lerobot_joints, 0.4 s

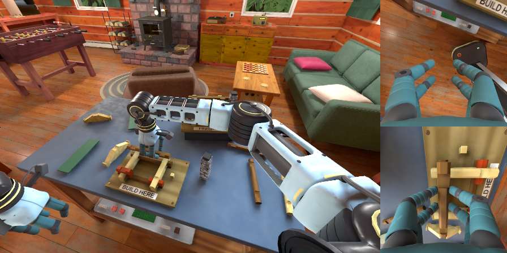R joints 83 16 -87 71 -97 89 94, 538 -49 90, 0 -1 -100, -78 62 0, 16, tips 19 -16 130, 19 16 131, -19 16 130, -19 -16 130. L joints 86 70 -84 128 -90 92 -54, 381 244 139, 0 0 -100, -37 -93 0, 31, tips 18 24 131, 19 -23 131, -19 -24 131, -19 24 131. Torso joints 665. Base. Head -23 42. Camera 131 -31 571, 68 -29 -67, -39 -92 0
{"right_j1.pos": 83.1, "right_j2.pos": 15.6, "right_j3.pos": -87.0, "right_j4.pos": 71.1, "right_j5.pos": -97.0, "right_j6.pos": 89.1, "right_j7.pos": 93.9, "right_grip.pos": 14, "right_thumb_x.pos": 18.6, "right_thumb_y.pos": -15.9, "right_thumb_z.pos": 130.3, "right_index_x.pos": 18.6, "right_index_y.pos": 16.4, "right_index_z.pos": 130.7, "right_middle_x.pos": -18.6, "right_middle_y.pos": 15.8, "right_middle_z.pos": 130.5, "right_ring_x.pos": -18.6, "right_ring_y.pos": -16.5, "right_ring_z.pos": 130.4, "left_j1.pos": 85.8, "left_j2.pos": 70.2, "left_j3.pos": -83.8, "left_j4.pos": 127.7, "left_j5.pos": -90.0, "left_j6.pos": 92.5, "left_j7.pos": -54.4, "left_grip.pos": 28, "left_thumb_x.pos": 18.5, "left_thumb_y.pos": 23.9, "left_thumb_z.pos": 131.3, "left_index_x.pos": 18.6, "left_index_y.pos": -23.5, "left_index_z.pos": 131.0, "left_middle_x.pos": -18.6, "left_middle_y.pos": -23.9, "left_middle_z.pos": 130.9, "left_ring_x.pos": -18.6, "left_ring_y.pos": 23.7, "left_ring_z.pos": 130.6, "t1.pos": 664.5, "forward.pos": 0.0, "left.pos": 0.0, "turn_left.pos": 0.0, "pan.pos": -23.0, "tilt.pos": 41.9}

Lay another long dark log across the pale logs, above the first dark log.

{"right_j1.pos": 83.0, "right_j2.pos": 16.1, "right_j3.pos": -87.0, "right_j4.pos": 71.6, "right_j5.pos": -97.1, "right_j6.pos": 88.8, "right_j7.pos": 94.0, "right_grip.pos": 1, "right_thumb_x.pos": 18.6, "right_thumb_y.pos": -5.9, "right_thumb_z.pos": 126.4, "right_index_x.pos": 18.6, "right_index_y.pos": -0.2, "right_index_z.pos": 123.7, "right_middle_x.pos": -18.6, "right_middle_y.pos": 1.2, "right_middle_z.pos": 124.7, "right_ring_x.pos": -18.6, "right_ring_y.pos": -2.0, "right_ring_z.pos": 124.2, "left_j1.pos": 85.8, "left_j2.pos": 70.2, "left_j3.pos": -83.8, "left_j4.pos": 127.7, "left_j5.pos": -90.0, "left_j6.pos": 92.4, "left_j7.pos": -54.5, "left_grip.pos": 28, "left_thumb_x.pos": 18.5, "left_thumb_y.pos": 24.0, "left_thumb_z.pos": 130.9, "left_index_x.pos": 18.6, "left_index_y.pos": -23.8, "left_index_z.pos": 130.6, "left_middle_x.pos": -18.6, "left_middle_y.pos": -23.6, "left_middle_z.pos": 130.8, "left_ring_x.pos": -18.6, "left_ring_y.pos": 24.6, "left_ring_z.pos": 130.6, "t1.pos": 664.5, "forward.pos": 0.1, "left.pos": -0.2, "turn_left.pos": 0.0, "pan.pos": -22.9, "tilt.pos": 41.9}
